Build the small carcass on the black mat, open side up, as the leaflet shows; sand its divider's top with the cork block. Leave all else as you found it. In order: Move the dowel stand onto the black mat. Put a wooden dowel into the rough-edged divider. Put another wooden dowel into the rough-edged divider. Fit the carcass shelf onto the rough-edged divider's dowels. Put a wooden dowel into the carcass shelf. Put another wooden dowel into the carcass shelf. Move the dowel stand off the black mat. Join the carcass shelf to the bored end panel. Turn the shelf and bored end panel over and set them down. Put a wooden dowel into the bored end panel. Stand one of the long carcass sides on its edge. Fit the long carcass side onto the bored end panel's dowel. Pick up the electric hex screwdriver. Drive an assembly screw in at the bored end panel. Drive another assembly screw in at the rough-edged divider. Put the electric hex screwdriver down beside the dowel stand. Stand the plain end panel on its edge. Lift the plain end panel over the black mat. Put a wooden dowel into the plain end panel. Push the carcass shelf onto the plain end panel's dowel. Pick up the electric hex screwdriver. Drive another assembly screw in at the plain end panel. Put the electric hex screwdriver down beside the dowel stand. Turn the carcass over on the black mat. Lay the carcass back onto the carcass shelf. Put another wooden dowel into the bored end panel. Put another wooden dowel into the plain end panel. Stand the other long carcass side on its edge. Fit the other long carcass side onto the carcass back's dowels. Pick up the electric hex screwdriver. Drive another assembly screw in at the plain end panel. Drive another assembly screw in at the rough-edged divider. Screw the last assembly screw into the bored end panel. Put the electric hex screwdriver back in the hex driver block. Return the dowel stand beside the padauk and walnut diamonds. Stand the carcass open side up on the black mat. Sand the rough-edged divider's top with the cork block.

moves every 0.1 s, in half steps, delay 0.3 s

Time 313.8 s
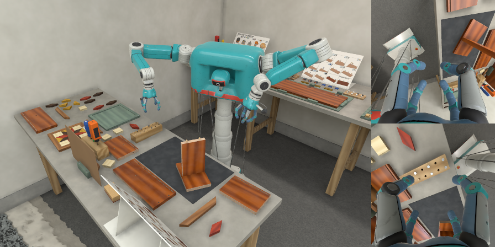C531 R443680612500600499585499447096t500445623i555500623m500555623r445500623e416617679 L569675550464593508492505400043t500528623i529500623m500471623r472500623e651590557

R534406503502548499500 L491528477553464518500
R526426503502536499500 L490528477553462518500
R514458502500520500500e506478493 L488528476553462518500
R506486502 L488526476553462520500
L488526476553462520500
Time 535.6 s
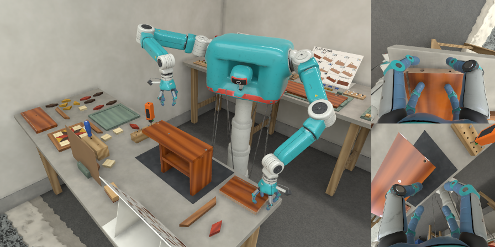C531 R473653562500600500573500569060t500464623i537500623m500537623r463500623e441582625 L585733466499600499509499400063t500541623i542500623m500465622r456500623e637634492

L514514502500502494500m500492503
L511516497m500491503r505500500
L508516486m500490503
L506516477m500490503r505500501
L503516474r503500501
L499516479r501500501
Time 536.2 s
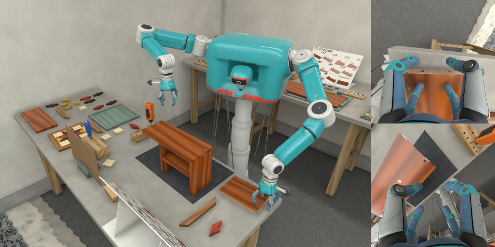C531 R473652562500600500573500569060t500464623i537500623m500537623r463500623e441582625 L586733465500600500508500400067t500541623i542500623m500461622r459500623e635634492

L501516490497500497500m500505502
Lm500509501r498500501
Lm500512501r496500501
Lm500514500
L502496501m500517500r494500501
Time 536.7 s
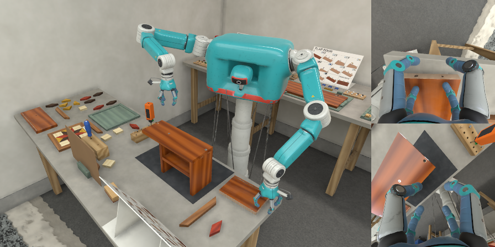C531 R473652562500600500573500569060t500464623i537500623m500537623r463500623e441582625 L585733461501600502507502400081t500541623i542500623m500446624r463500623e633635493

L499458504m500519499
L477440523493498496500t500510500i510500500m500501500r485500500
L448454559490500491500t500519500i518500500m500482500r481500500
L425476582488502489500t500525500i525500500m500470500r475500499
L414488583488502489500t500520500i523500500m500472499r478500499
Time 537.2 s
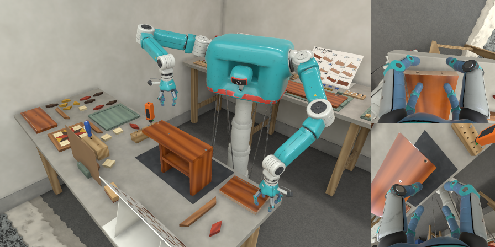C531 R473653561500600500573500569060t500464623i537500623m500537623r463500623e441582625 L584726462502600499508499400068t500543623i543500623m500462623r456500624e635629490

L414494583488502489500t500512500
L416494584488500489500t500507500
L424494577490500489500
L438494564492500492500
L460496543495502495500
